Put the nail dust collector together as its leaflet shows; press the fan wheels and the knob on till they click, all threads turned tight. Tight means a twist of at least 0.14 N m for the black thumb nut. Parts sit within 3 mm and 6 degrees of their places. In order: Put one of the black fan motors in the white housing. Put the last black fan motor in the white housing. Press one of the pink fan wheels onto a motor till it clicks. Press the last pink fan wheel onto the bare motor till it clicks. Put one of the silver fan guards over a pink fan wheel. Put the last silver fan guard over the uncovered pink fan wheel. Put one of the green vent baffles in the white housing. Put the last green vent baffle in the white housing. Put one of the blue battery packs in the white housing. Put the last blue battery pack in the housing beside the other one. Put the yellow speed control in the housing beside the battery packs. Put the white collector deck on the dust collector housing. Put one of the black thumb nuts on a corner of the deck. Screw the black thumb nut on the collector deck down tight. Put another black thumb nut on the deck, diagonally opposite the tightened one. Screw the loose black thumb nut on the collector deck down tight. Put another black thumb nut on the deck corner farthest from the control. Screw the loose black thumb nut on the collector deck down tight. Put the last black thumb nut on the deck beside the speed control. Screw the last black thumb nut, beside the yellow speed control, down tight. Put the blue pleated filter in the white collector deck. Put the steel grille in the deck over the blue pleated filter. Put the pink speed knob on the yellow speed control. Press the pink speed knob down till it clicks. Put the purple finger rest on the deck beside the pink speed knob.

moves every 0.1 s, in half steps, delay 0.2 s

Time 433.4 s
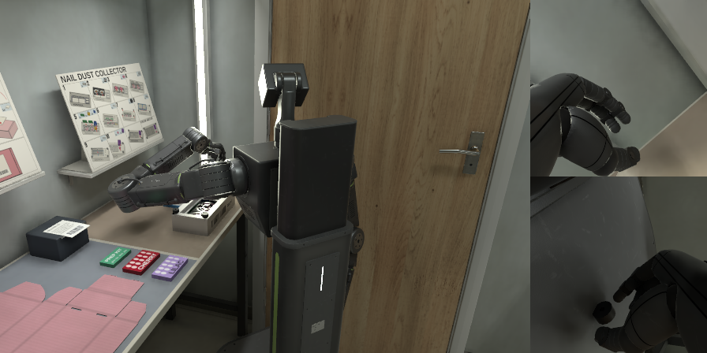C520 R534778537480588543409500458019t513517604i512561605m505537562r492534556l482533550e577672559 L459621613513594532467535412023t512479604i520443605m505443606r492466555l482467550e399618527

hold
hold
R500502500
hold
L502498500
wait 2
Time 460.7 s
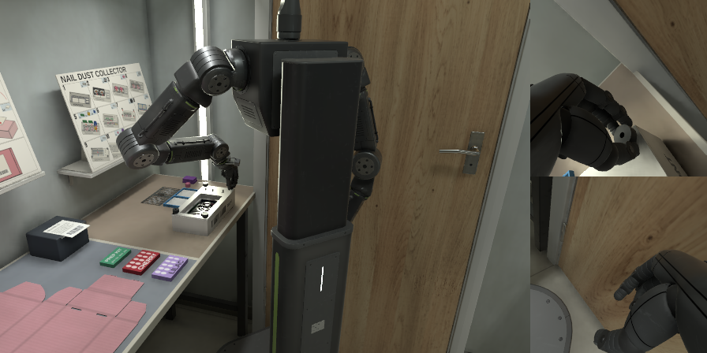C520 R555713569487597478492522597022t512515604i513564605m505537562r491534555l482533549e585596549 L472635589499600500451499413013t514474605i520449605m505448605r492464547l482465543e412573516

L496500499499616498500
L496500499500616498500
L498498500500616498500
L500498500499618498500t499491497m500506498
L500500498499620498500
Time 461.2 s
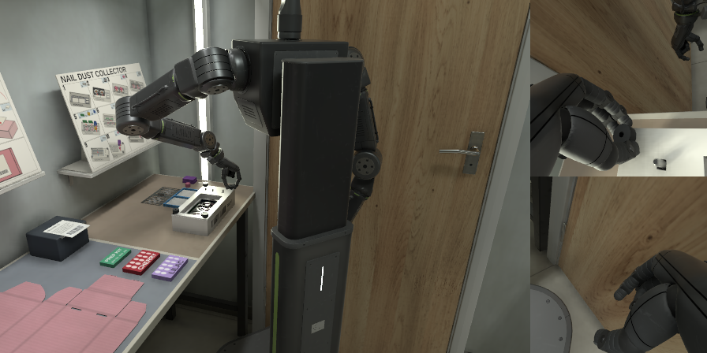C520 R555713569487597478492522597022t512515604i513564605m505537562r491534555l482533549e585596549 L472635589498600501403499477013t515473605i520448605m505448605r492464547l482465543e408558535

L500500498499620498500e556502582
L500500498499620498500
L500498498498620500500e567478595
L500498498498600501500e559470585
L500498498498564501500
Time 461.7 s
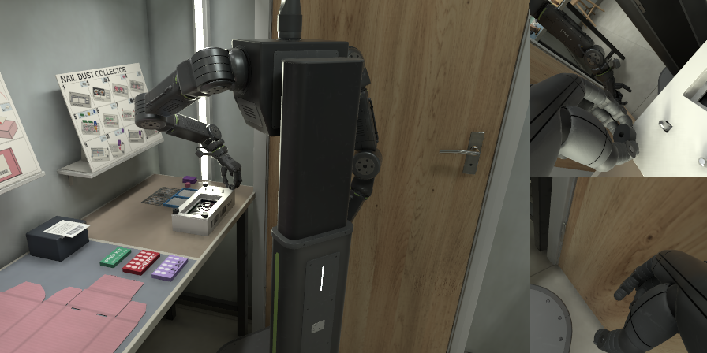C520 R555713569487597477492522597022t512515604i513564605m505537562r491534555l482533549e585596549 L472635589501600501419500558013t514474604i520448605m505448606r492464547l482465543e418558551

Lt499493498i500504499
Lt499494498i500503499m499505498
hold
Lr500500501
Lt499495499i499502500m500503499
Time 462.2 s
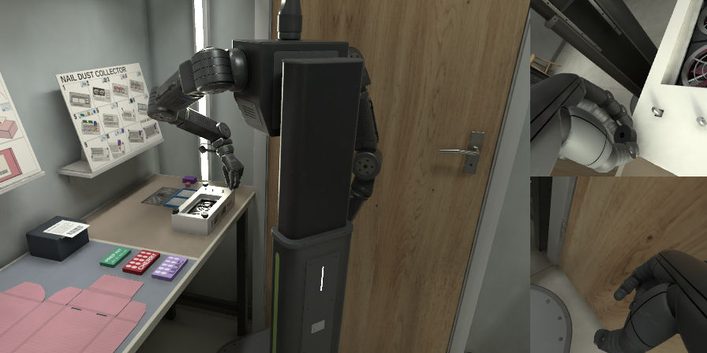C520 R555713569487597478492522597022t512515604i513564605m505537562r491534555l482533549e585596549 L472635589500600500438500579014t513474604i521448605m504448605r492464547l482465543e423554558

Lt500498500i500501500m500501500r499500500
Lt500501500i500499500m500499500r500500499
Lt500501500m500499500
Lt500502500i500498500m500498500
Lt500503500i500497500m500497500
Lt500505500i500495500m500494500r500500501l500501501
Lt500503500i500495500m501495500r500502503l500500502
Lr500501505l500501503
Lt499501500i499498500r500501503
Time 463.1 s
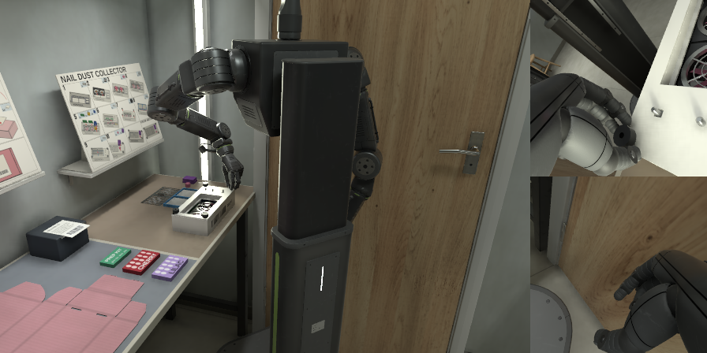C520 R555713569487597478492522597022t512515604i513564605m505537562r491534555l482533549e585596549 L472635589500600500438500579025t513480604i521443605m504441606r492465548l482465544e423554558

Lr500500502l501502504
Lr500500502
hold
Lr500500502l500500502
Lr500500502
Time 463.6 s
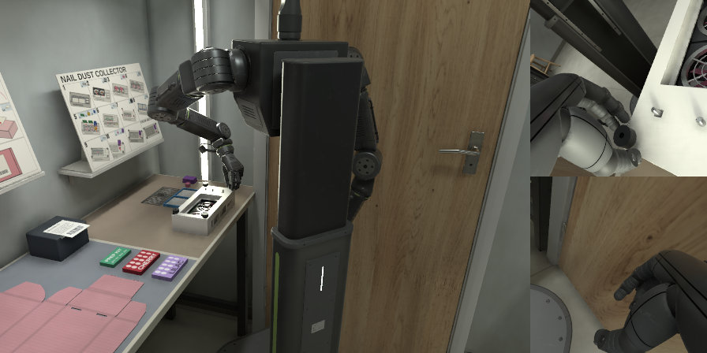C520 R555713569487597478492522597022t512515604i513564605m505537562r491534555l482533549e585596549 L472635589500600500438500579027t513481604i520441605m505440606r492466554l482467549e423554558

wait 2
L499498498502456500500r500500501e473488483
L499498498502414500500
L497498497502380500500
L497498497500368498500e429492420
L499498498500364498500
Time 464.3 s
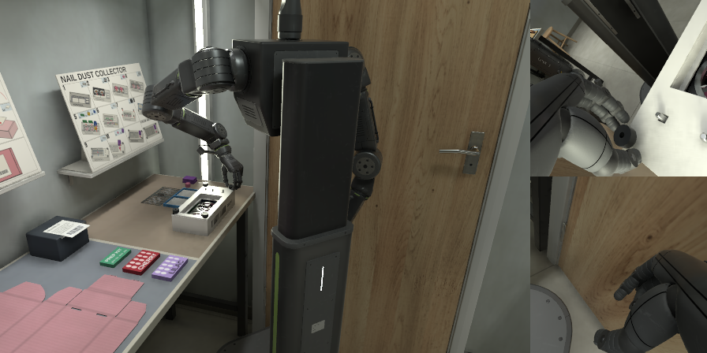C520 R555713569487597477492522597022t512515604i513564605m505537562r491534555l482533549e585596549 L472635589499600500414499551027t512481604i520441605m505440606r492466555l482467550e417553552

L499498498500364498500
L502498499502374499500e456480446
L507496496503384497500e468516430
L512494495501390494500e486574391
L509494496503382495500
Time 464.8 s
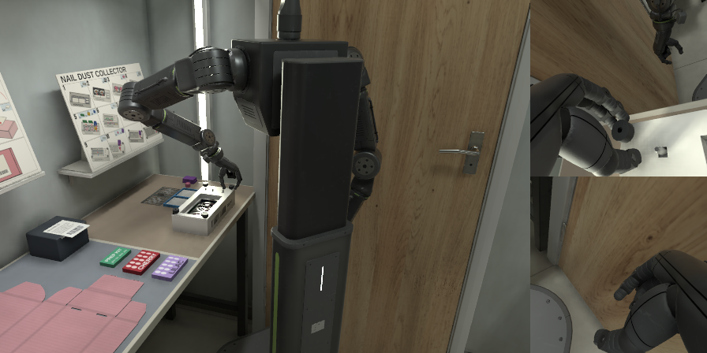C520 R555713569487597478492522597022t512515604i513564605m505537562r491534555l482533549e585596549 L471636589497600499408497462028t512481604i520441605m505440606r492466555l482467550e406551539

L500496500504370499500
L493498504506362501500
L492496506505360503500
L495496505505360503500e590604446
L496496501503378503500
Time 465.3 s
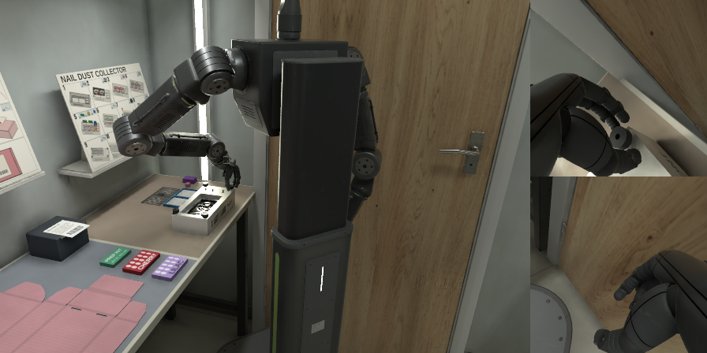C520 R555713569487597478492521597022t512515604i513564605m505537562r491534555l482533549e585596549 L473635588500600498471498404028t512481604i520441605m505440606r492466555l482467550e413574516

L498498500504420501500
hold
hold
L498500500501496502500
hold
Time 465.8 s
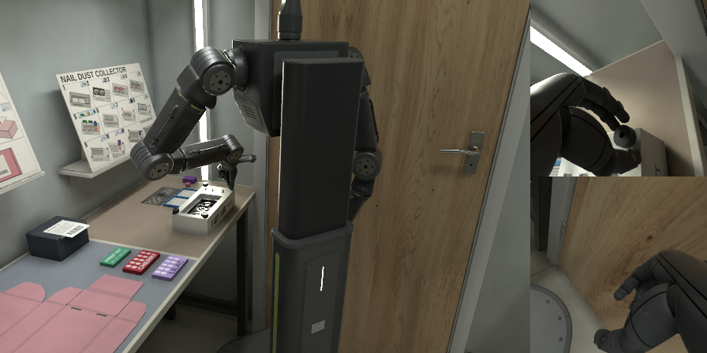C520 R555713569487597478492521597022t512515604i513564605m505537562r491534555l482533549e585596549 L472635589501600500524499403028t512481604i520441605m505440606r492466555l482467550e425585512

hold
L500498498500502500500t500498500i500502500m500503499
L500498498500504500500t500495500i500505500m500506499
L500498498500506500500
L500500498500508500500t500495500i500505500m500505500
L500500498500508500500t500496500i500505500m500504500
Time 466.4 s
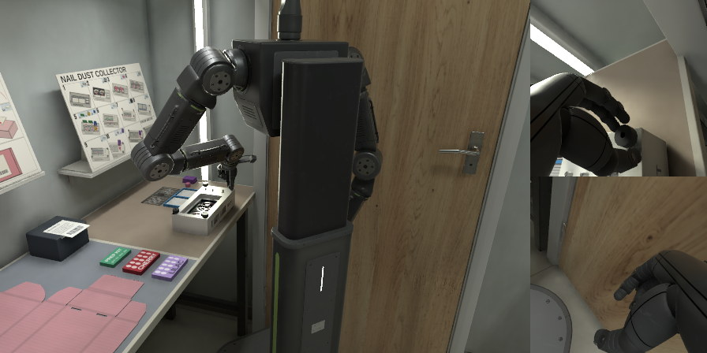C520 R555713569487597478492522597022t512515604i513564605m505537562r491534555l482533549e585596549 L472635589500600500524500403021t512478604i520444605m505444605r492466555l482467550e424585512

L500500500500514500500t500496500i500505500m500504500
L500500498500548500500t500499500i500502500m500501500
L500500498500586500500t501493498i499503499m500502499r500500499l500500499e434440516
L500500498500614500500t501488496i499505498m500504498r500500497l501500498
L500500498500626498500t501487495i499506497m500506497
